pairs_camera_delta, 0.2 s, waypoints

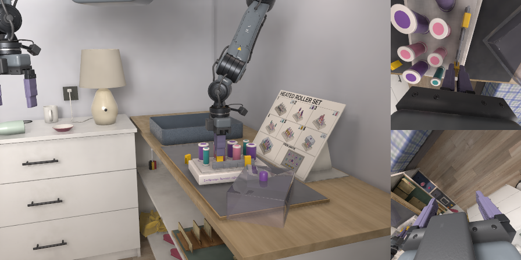R -473 -73 968, 1 97 24, -98 -4 21, 94. L 82 73 1250, 1 97 24, 23 23 -95, 12. Base. Camera 484, -1 -97 -24

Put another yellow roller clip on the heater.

R: position x=+0 y=+0 z=+0 | L: position x=+1 y=+17 z=+3 rotation rx=-0.1 ry=+0.0 rz=-0.1 grip=-12 | base forward=+0 left=+0 turn_left=+0.0
